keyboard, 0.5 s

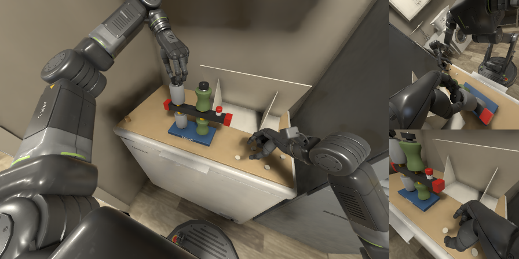R 196 399 267, -50 87 8, 15 0 99, 32, tips 16 15 124, 15 79 125, 6 43 74, -10 40 66, -22 39 59. L -76 219 460, 0 100 0, -70 0 72, 28, tips 16 -26 124, 24 -68 125, 7 -69 126, -10 -43 56, -22 -42 51. Base. Head 23 44. Camera 1357, -2 74 68, 100 2 0

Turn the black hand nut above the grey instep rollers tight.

L> q10 z4 thumb 1 21 6 index 1 -13 3 middle -1 -13 4
